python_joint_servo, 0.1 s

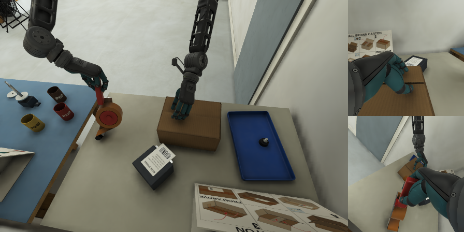R joints -58 20 18 119 69 -67 -110, 115 -309 1026, 9 -1 -100, 8 100 0, 18, tips 17 29 125, 24 62 125, 6 63 127, -10 43 56. L joints -40 -5 -19 88 -56 7 70, 224 -17 941, 19 -51 -84, -97 1 -23, 44, tips 15 -17 124, 21 -76 126, 4 -76 125, -12 -77 122. Torso joints 704. Base. Camera 636 -54 1482, -58 5 -81, 14 99 -4
right.servo_j([-1.019, 0.343, 0.318, 2.079, 1.207, -1.171, -1.922])
right.gripper.move(0.018)
right.move_thumb(0.017, 0.029, 0.125)
right.move_index(0.024, 0.062, 0.125)
right.move_middle(0.006, 0.063, 0.127)
right.move_ring(-0.010, 0.043, 0.056)
left.servo_j([-0.702, -0.081, -0.331, 1.540, -0.982, 0.120, 1.217])
left.gripper.move(0.044)
left.move_thumb(0.015, -0.017, 0.124)
left.move_index(0.021, -0.076, 0.126)
left.move_middle(0.004, -0.076, 0.125)
left.move_ring(-0.012, -0.077, 0.122)
torso.move(0.704)
base.move(0.000, 0.000, 0.000)

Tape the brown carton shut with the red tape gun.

right.servo_j([-1.032, 0.355, 0.367, 2.166, 1.221, -1.237, -1.851])
right.gripper.move(0.003)
right.move_thumb(0.016, 0.039, 0.122)
right.move_index(0.023, 0.059, 0.124)
right.move_middle(0.006, 0.053, 0.123)
right.move_ring(-0.010, 0.042, 0.056)
left.servo_j([-0.701, -0.087, -0.322, 1.524, -0.984, 0.132, 1.210])
left.gripper.move(0.049)
left.move_thumb(0.012, -0.012, 0.125)
left.move_ring(-0.013, -0.078, 0.122)
